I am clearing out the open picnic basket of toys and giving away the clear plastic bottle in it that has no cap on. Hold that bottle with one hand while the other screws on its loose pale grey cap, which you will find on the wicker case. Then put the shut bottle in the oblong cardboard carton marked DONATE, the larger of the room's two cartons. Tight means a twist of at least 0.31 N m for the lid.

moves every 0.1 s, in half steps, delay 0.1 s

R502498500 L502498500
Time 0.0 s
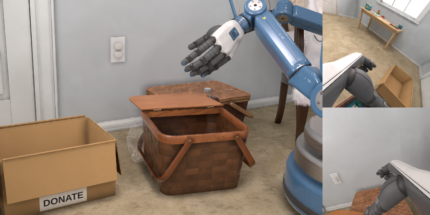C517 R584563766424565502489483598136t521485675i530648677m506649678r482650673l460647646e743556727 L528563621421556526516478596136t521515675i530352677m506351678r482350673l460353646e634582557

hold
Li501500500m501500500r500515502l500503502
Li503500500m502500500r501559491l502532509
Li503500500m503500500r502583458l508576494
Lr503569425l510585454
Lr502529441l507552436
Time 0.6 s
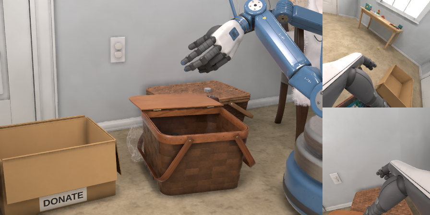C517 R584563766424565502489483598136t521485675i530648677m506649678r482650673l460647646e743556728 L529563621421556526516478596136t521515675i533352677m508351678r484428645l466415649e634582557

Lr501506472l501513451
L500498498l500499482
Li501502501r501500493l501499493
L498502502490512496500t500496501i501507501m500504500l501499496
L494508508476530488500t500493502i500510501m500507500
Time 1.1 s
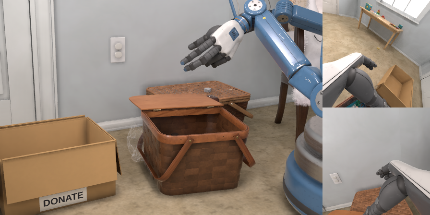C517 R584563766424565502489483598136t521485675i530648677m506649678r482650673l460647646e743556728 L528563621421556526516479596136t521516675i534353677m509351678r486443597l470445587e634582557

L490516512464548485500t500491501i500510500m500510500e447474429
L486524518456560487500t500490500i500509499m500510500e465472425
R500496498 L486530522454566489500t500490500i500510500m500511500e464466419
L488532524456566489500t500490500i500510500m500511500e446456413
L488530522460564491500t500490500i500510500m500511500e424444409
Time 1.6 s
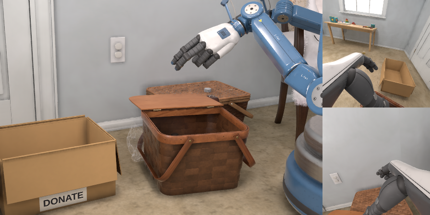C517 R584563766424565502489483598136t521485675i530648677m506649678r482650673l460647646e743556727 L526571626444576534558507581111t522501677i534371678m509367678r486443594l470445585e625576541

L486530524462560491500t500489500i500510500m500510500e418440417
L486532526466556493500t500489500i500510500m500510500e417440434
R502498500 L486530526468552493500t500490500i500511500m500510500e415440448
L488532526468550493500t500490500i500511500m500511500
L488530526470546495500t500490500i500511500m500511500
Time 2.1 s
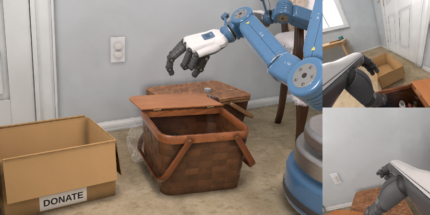C517 R584563766424565502489483598136t521485675i530648677m506649678r482650673l460647646e743556727 L524580633467590529590521537077t522484677i534388678m509384678r486443594l470445585e605562522

L491532528470542497500t500490500i500510500m500511500
L491532528472540497500t500490500i500505500m500510500e422452491
L491532528474540498500t500491500i500503500m500505500e422450497
L491534528474538498500t500497500m500503500e428454501
L491534528476538498500t500501500e432456505
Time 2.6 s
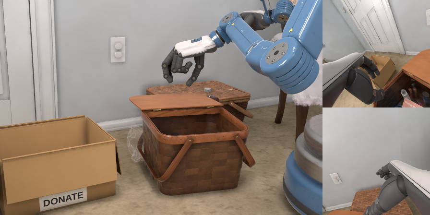C517 R584563766424565502489483598136t521485675i530648677m506649678r482650673l460647646e743556727 L521590640478597513597523496049t522469677i534399678m509399678r486443594l470445585e584549519

L491532528478540500500t500496499i500503499m500504499r500500498l500500499
L491534528478544500500t500498500i500501500m500501500r499500500l501500500
L491534528478548502500t500496500i500501500m500501500r500500499l500500499
L491532528480552504500t499500500i500499500m500498500r500500501l500500501e434436503
L492534526482556506500i500499500e434428503
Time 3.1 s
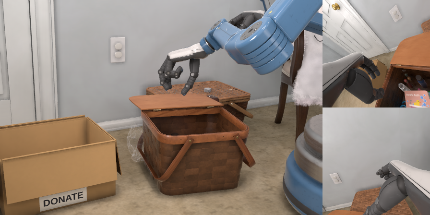C517 R584563766424565502489483598136t521485675i530648677m506649678r482650673l460647646e743556727 L519600647479598499587518455044t522466677i534401678m509401678r486443593l470445584e567538521

L494534526482562506500t500501500
L494534524482568508500
L492534524482572510500
L492538524482574512500
L492548524482568510500
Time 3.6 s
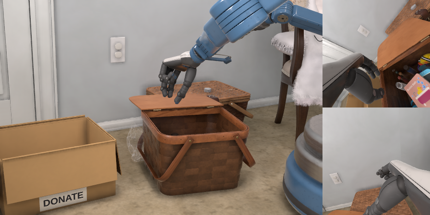C517 R584563766424565502489483598136t521485675i530648677m506649678r482650673l460647646e743556728 L517611653469595494545510411046t521467677i534400678m509399677r486443594l470445585e550518524

L492560522482558508500
L494560518488548508500
L496550514496542510500
L498530508500532508500
L500512502502516504500
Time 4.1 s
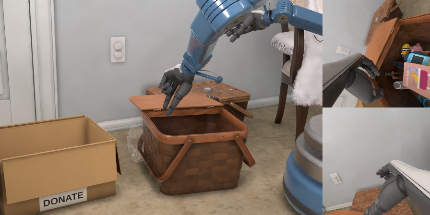C517 R584563766424565502489483598136t521485675i530648677m506649678r482650673l460647646e743556728 L515625659457590499500499400046t521467677i534400678m509399677r486443594l470445585e542514532

R502498500
hold
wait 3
L502496500
L502494500
hold
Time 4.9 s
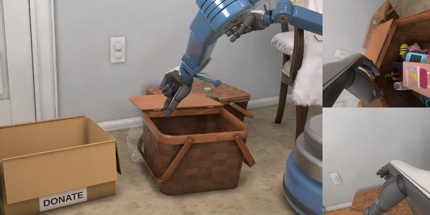C517 R584563766424565502489483598136t521485675i530648677m506649678r482650673l460647646e743556727 L515626659456590502496500400046t521467677i534400678m509399677r486443594l470445585e542513532

hold
hold
L496518500
L490538502
L486560502500500498500
L482570504500500496500
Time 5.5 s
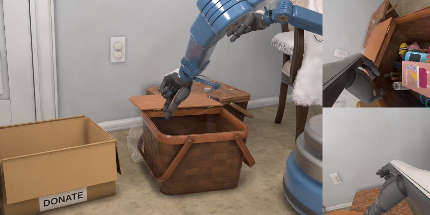C517 R584563766424565502489483598136t521485675i530648677m506649678r482650673l460647646e743556727 L514630659457590501496500400046t521467677i534400678m509399677r486443594l470445585e543516533

L482576502500500496500
L482576502502500496500
L482572502
L482568500502500498500
L486558500
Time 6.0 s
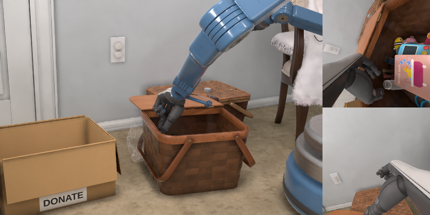C517 R584563766424565502489483598136t521485675i530648677m506649678r482650673l460647646e743556727 L509649660460592501496500400046t521467677i534400678m509399677r486443594l470445585e546528540

L490546498
L494532498
L498520498
L498508498
hold
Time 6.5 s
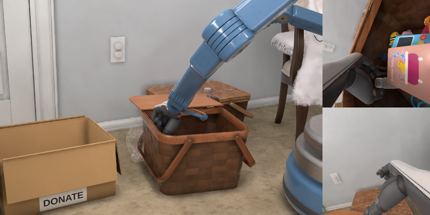C517 R584563766424565502489483598136t521485675i530648677m506649678r482650673l460647646e743556727 L507661660461592502496500400046t521467677i534400678m509399677r486443594l470445585e548535545

hold
hold
hold
hold
hold
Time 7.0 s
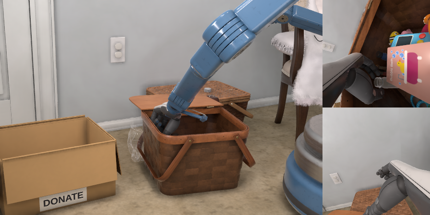C517 R584563766424565502489483598136t521485675i530648677m506649678r482650673l460647646e743556727 L507662660460592502496500400046t521467677i534400678m509399677r486443594l470445585e549536545

hold
hold
hold
hold
hold
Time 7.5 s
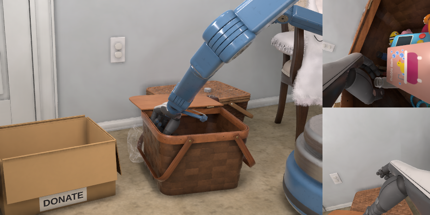C517 R584563766424565502489483598136t521485675i530648677m506649678r482650673l460647646e743556727 L507662660460592502496500400046t521467677i534400678m509399677r486443594l470445585e549536545

hold
hold
hold
hold
hold
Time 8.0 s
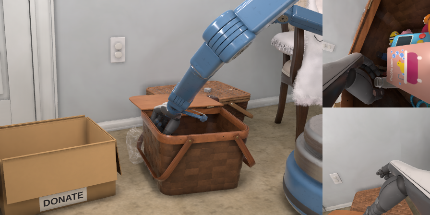C517 R584563766424565502489483598136t521485675i530648677m506649678r482650673l460647646e743556727 L507662660460592502496500400046t521467677i534400678m509399677r486443594l470445585e549536545

hold
hold
hold
hold
hold
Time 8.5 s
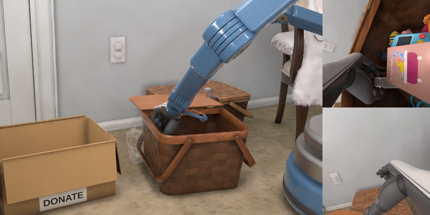C517 R584563766424565502489483598136t521485675i530648677m506649678r482650673l460647646e743556727 L507662660460592502496500400046t521467677i534400678m509399677r486443594l470445585e549536545

hold
hold
hold
hold
hold
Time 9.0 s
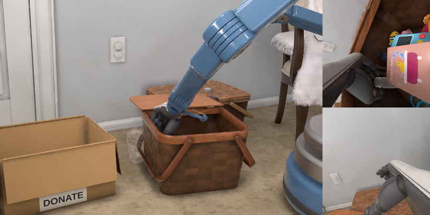C517 R584563766424565502489483598136t521485675i530648677m506649678r482650673l460647646e743556727 L507662660460592502496500400046t521467677i534400678m509399677r486443594l470445585e549536545

hold
hold
hold
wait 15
L502498502t500497500i500502500m500502500
Lt500498500i500500501m501500500l501500499
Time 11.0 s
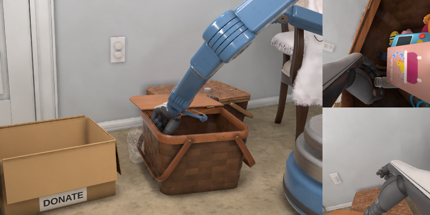C517 R584563766424565502489483598136t521485675i530648677m506649678r482650673l460647646e743556727 L507662660460592502496500400046t521467677i534400678m509399677r486443594l470445585e549536545

L502498502t500492499i500503500m500503500r500500497l501500498
Lt500498500i500502500r500500499l501500500
Lt500496500i500505499m500504500
Li500505500m500504500r500500501l500500501
Lt500497500m500504500
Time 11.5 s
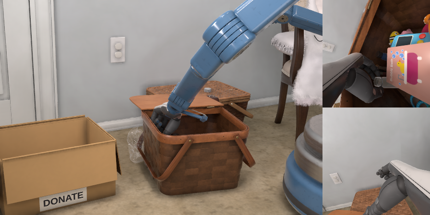C517 R584563766424565502489483598136t521485675i530648677m506649678r482650673l460647646e743556727 L507662661460592502496500400037t521462676i534403678m509403677r486443593l470445584e549536546

Lt500497500i500504500m500504500
Lt500496500i500505500m500504500
Lt500501500i500501500m500504500
Li500499500m500504501
Lm500504501
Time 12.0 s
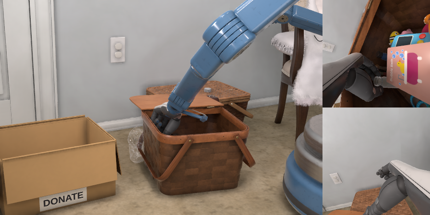C517 R584563766424565502489483598136t521485675i530648677m506649678r482650673l460647646e743556727 L507662661460592502496500400029t521459677i534409678m509410677r486443594l470445585e549536546

Lm500505500
Lm500506500
Lm500506500
Lm500505500
Lm500506499
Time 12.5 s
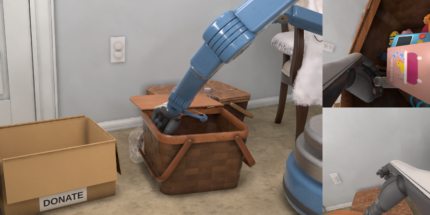C517 R584563766424565502489483598136t521485675i530648677m506649678r482650673l460647646e743556727 L507662661460592502496500400027t521460677i534407678m509417678r486443594l470445585e549536546

Lm500506500
Lm500505500
Lt500496499i500502499m500501499
Lt501488498i499506499m500503498r500499497l500499497
Lt500497500i500503500m500502500r499500500l501500500
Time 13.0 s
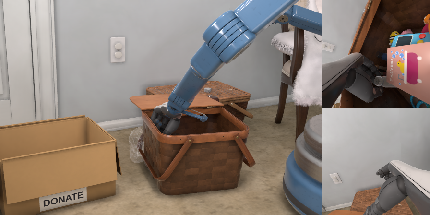C517 R584563766424565502489483598136t521485675i530648677m506649678r482650673l460647646e743556727 L507662661460592502496500400022t521460676i534408678m509425678r486443594l470445585e549536546

Li500499500m500500501r500500501l500500501
Lt500495499i499503499m500502499r500500499l500500499
Lt501487497i499506498m500504497r500500496l501500496
R502498498t500501501i500499501m500498500r500498500l500499501 Lt502485496i499508498m499506497l501499496
R504506490498496502500t500505501i500495501m500495500r500495500l500496502 L498492502t502485496i499510498m499507497r500500496l501499496
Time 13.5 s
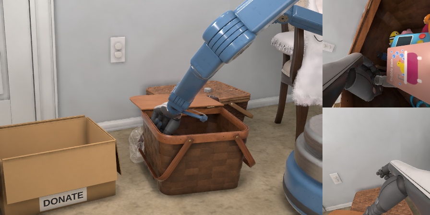C517 R584563766424565502489483598136t521485675i530648677m506649678r482650673l460647646e743556727 L507662661460592502496500400016t521455676i533409678m509427677r486443591l470444582e549536546

R506516480496494502500t500508501i500492501m500492500r500492500l500494503 L496480504r500500496l501499496
R507526470496490502500t500509501i500492500m500490500r500490500l500494503 L496448504i498512497m500503499r500499496
R507530462494488502500t500510500i500496498m500489500r500490500 L498416502t502487496i498514496m500501500r500499496l500499497
R509536458492488502500t500510500m500489500r500490500l500497502 L500392500t502485496i498515496r500499496l500499497e460422479
R507536458492486504500t500510500i500496499m500490500r500490500l500496502 L502384500m500501500r499499496l500499497
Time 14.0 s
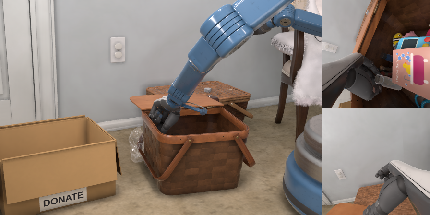C517 R585568759423564495483486598118t522496677i530635679m506637678r482637673l460640650e747558726 L506653661460592502496501400010t521452675i534408678m508432675r486443585l470443577e546530543

R507534458494486504500t500510500i500493500m500490500r500489500l501495502e524502498 L502380500t503485496l500499497
R507536460494486502500t500511500i500491500m500490500r500489500l501494503 L504380502t504485496i497515496m500502500r499498498
R507534460492486502500t500511500i500490500m500489500r500489500l500494503 L512382508
R507534458492486504500t500511500i500490500m500489500r500490500l500493503 L524382518
R507534458492488504500t500503500i500489500m500495500r500495500l500491502 L536384525m500501500r500498499
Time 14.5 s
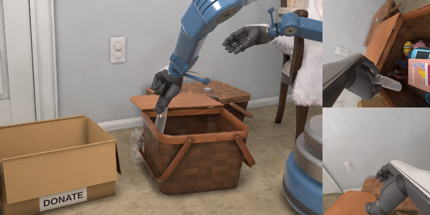C517 R587578748423561482471492595088t522513677i530624678m506620678r482620673l461632653e753559724 L507623662460592502496501400010t520451676i534409679m508433676r486441580l469441573e537508537

R507536458492488502500t500502500i500495500m500496500r500496500l500491501 L545390533498500498500
R507536460494486502500t500503500i500495500l500490500 L559410541500500496500
R507536460494486502500t500502500i500499500m500499500e516494504 L569434551502500494500
R507534458492486502500t500508500i500495500m500497500e514492506 L581460561502500490500t505485496i498516495
R507532458492486502500t500501500i500498500m500499500l500501500e510494504 L589476568504500488500
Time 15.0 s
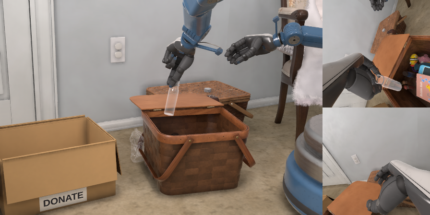C517 R588587737424558469460497592072t522520677i530614678m506613678r482613673l461616655e758560723 L519599671462592503496501400010t520451676i534409679m508433676r486439580l469441572e533498538

R507536460494488502500t500504500i500497500m500499500l500500499e508496504 L593486570504500490500
R503534462494488504500t500497500i500501500m500501500e504498504 L591486568504500490500
R499532464494488502500t500498500l500499500 L593486570506500490500t505484495m500499500
R493528466494490502500 L591486568506500490500
R485526470 L593488568506500490500
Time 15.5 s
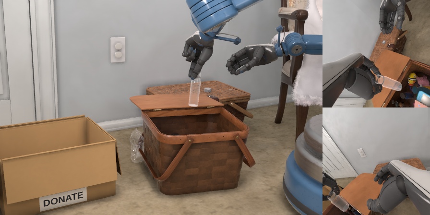C517 R589597726427554458450501587069t522522677i530612678m506612678r482613673l461616655e760559723 L542595690471595506496505400010t520451676i535409679m508433676r486439580l469441572e537518549

R479524472498496500500 L589486566506500490500
R476522476 L573488555504502492500
R472520481500500500500 L553490541504502494500i496517494
R476516482 L528494521
R484510488
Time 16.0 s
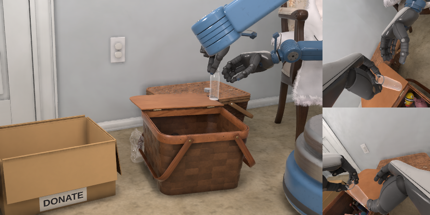C517 R584603719429553454447503585070t521521677i530612678m506612678r482613673l461615655e754562720 L562592705478597509496509400010t520451676i535409679m508432676r486439580l469441572e542535563

R494504494
L502498498
hold
hold
Lt506484495m500499501
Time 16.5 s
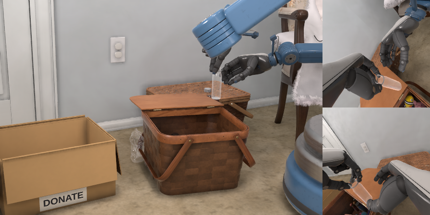C517 R582605717428553454448503585070t521521677i530612678m506612678r482613673l461615655e752564717 L564592706479597510496509401010t521451676i534409678m508432676r486439580l469441572e543536564

hold
hold
R500496498
hold
hold
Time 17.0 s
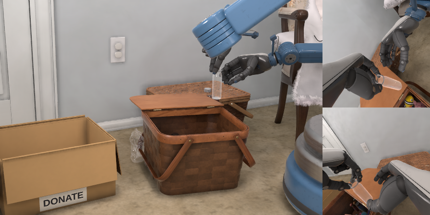C517 R582605717428553454448503585070t521521677i530612678m506612678r482613673l461615655e752564717 L564592706479597510496510401010t521451676i534409678m508431677r486439580l469441572e543536563

hold
R492500494498500504500t500504500i500497500m500496500r500496500l500497500
R482504484498500508500t500505500i500495500m500495500r500495500l500495500 Lt505485495m500505497
R472510475496500510500t500505500i500495500m500495500r500495500 Li498516495m500506496
R465512473496500512500t499500500i500499500m500499500r500497500l500496500 Lt505484495i498517495m500504498
R463512469496500514500t500507499i500496499m500498499r500498500l500498500 Lm500499500
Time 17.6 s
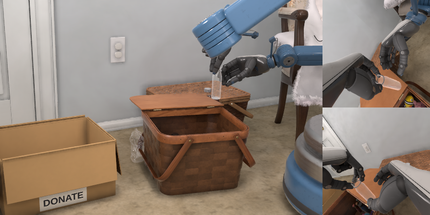C517 R578606714426549453447502585061t522525677i529608678m506607678r482608673l461611655e749567714 L564592706479597510496510401009t522452676i534409678m508435675r486439580l469441572e543536563

R463512469496502514500t500501500i500498500m500499500l500499500
R472510475496502510500t500502500
R480506482496502508500t501509499i500495500m500497500
R490502490t500499500i500499500m500499500
Rt500498500i500501500
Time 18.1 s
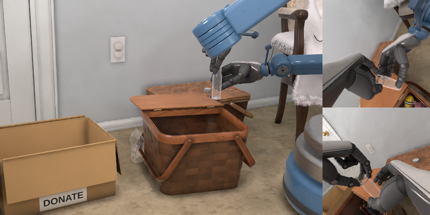C517 R569609707422540451447500585053t522530676i529604678m506605678r482606673l461609655e742573704 L564592706479597510496510401009t522452676i535409679m508434675r486439580l469441572e543536564

Rt499495501m500501500
Rt500501500i500498500m500499500r500498500l500498500
Rt500504500i500495500m500495500r500495500l500495500
Rt500505500r500495500
Rt500504500i500495500m500495500r500495500l500495500
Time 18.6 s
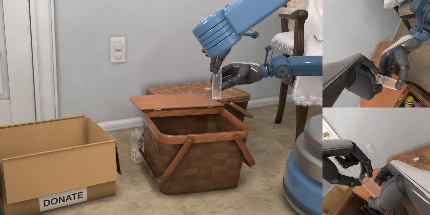C517 R569609707422539452448500585051t521530676i529602678m506603678r482604673l461607655e742574702 L564592706479597510496510401009t522452676i535409679m508434675r486439580l469441572e543536564

Rt500503500i500495500m500496500r500495500l500495500
Rt500503500i500495500m500496500r500495500l500495500 Lm500499501
Rt500503500i501500500m500496500r500495500l500495500
Rt500504500i500501500m500496500r500495500l500495500
Rt500504500m500496500r500495500l500495500
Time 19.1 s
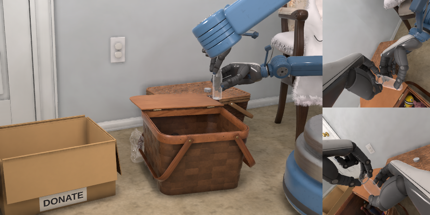C517 R569609707422539452448500585039t522536676i530596678m506595678r483596673l461599655e742574702 L564592706479597510496509401010t522452676i535409679m508433675r486439580l469441572e543536564

Rt499500500m500501500r500495500l500495500
Rt500511498i500493499m500497499r500498500l501498500
Rt502525493i500486497m500493497
Rt504534488i500482495m500489496
hold
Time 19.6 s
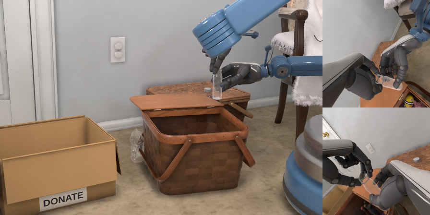C517 R569609707422539452448500585034t521540676i530596678m506595678r483590673l461593655e742574702 L564592706479597510496509401010t522452676i535409679m508433676r486439580l469441572e543536564

Rt503532489i499480494m500487496r500499500l500499500
hold
Lm500499501
Rt504532489 Lt503488497i497513496
Lt501496499i499505499
Lt500501500i501500500m500500499
Li501499500
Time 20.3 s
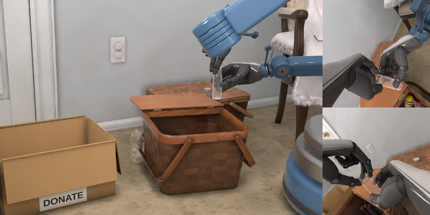C517 R569609707422539452448500585033t521541676i530596678m505595678r483589673l461592655e742574702 L564592706479597510496510401011t522452676i534408679m508432676r486439580l469441572e543536564

Lt500501500m500499500
Li499500500m500498500
Lt500503500i499498499m500496500
Lt500508500i499494499m500490501r500501502l500501502
Lt500511501i499491499m500483502r500505505l500501505
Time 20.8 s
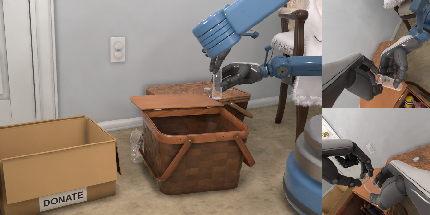C517 R569609707422539452448500585033t521541676i530596678m505594678r483589673l461592655e742574702 L564592706479597510496510401017t522455676i534405678m508429676r486439580l469441572e543536564

Lt500512501i500491500m500479502r500503508l501504506
Lm501480501r500501505l501502507
Li500499500r500500503l500500504
Lt499500500i500501500m500494500r500500503l500499504
Li500503500m500498500
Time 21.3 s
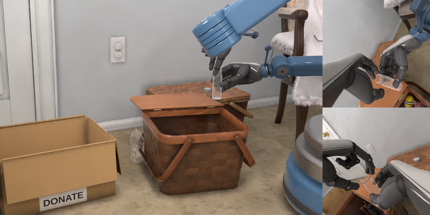C517 R569609707422539452448500585033t521541676i530596678m505594678r483589673l461592655e742574702 L564592706479597510496510401048t522468677i534396678m509402678r486443588l469444581e543536564

L500494500t500501500i500501500m500497500r500500503l501500502
L498472500t500504500i500496500m500494500r500500503l501501502
L494448504500498500500i500496500r500500503e484478512
L492430516t500503500i500498500
L495432534504494500500i500501500
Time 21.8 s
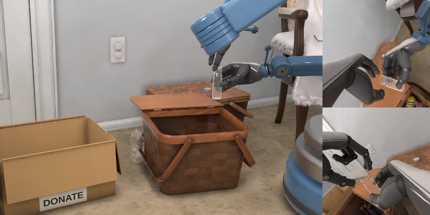C517 R569609707422539452448500585033t521541676i530596678m505594678r483589673l461592655e742573702 L563585707479597510497510401055t521471677i534394678m509396678r486443593l470445585e541534564

L501464572512488500500r500500501
L508500608518484498500
L514522630520482498500
L516526634522482500500
L514530632518486498500
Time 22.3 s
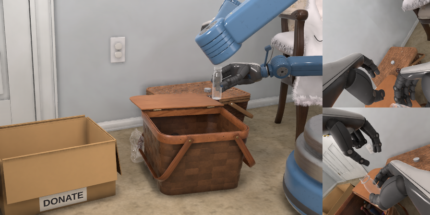C517 R569609707422539452448500585033t521541676i530596678m505594678r483589673l461592655e741573702 L563581731480596519510521403056t521472677i534395678m509395678r486443594l470445585e547544581

L510536630512492496500
L506540630504498494500
L506546628498502492500e534502621
L504550626490508488500
L502552622486512486500
